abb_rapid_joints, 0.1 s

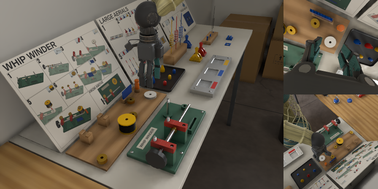R joints 115 16 41 80 128 58 42, 872 -79 87, 0 1 -100, 0 -100 -1, 62. Torso joints 574. Camera 557 653 537, 36 -75 -55, -91 -40 -5
MoveAbsJ [115.3,15.7,40.5,79.7,127.5,57.7,41.8], vmax, fine, tool0;
g_MoveTo 61.7;
Set_torso [574.4];

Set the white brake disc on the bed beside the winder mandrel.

MoveAbsJ [114.1,14.9,39.6,79.4,127.5,56.1,42.0], vmax, fine, tool0;
